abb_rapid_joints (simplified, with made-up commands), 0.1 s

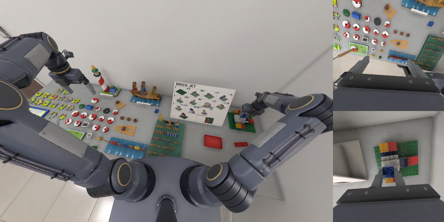R joints 38 45 1 72 -17 42 -18, 512 -537 119, 18 -3 -98, -19 -98 0, 31. L joints 10 12 -16 77 -15 83 -24, 416 454 398, 0 0 -100, 0 -100 0, 110. Torso joints 563. Base. Camera 44 4 805, 56 3 -83, 6 -100 0
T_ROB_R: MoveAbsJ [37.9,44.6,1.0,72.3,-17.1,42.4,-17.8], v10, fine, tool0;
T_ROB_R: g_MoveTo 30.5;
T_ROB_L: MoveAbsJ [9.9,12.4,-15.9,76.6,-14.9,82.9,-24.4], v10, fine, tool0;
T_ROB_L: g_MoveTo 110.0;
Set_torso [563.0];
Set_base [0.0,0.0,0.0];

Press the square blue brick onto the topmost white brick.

T_ROB_R: MoveAbsJ [37.6,46.7,1.8,70.4,-17.6,42.9,-19.9], v150, fine, tool0;
T_ROB_R: g_MoveTo 0.2;
Set_base [0.1,0.2,0.0];
